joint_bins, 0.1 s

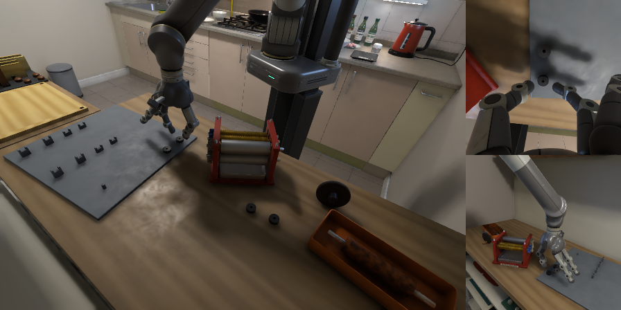R joints -46 40 -44 115 28 50 25, 540 86 58, 0 0 -100, 47 -88 0, 35, tips 0 -30 176, 30 123 158, 0 28 178, -30 124 157. Torso joints 791. Base. Camera 745 682 480, -45 -62 -65, -84 54 7

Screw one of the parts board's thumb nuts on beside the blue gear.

130 130 130 128 131 125 127 60 128 128 128 128 128 128 128 128 128 128 128 128 128 128 128 128
